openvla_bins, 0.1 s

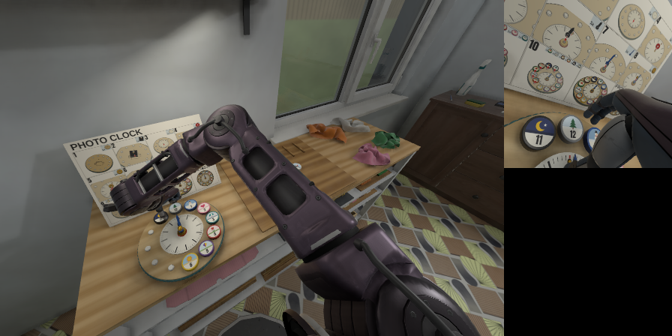R -274 129 555, 0 74 67, -2 -67 74, 59, tips 12 3 105, 20 75 106, 5 75 105, -8 34 55, -18 33 50. Base. Camera 554, 0 -74 -67

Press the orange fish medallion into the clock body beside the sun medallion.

144 126 132 128 121 122 200 128 128 128 128 128 128 128 128 128 128 128 128 128 128 128 128 128 128
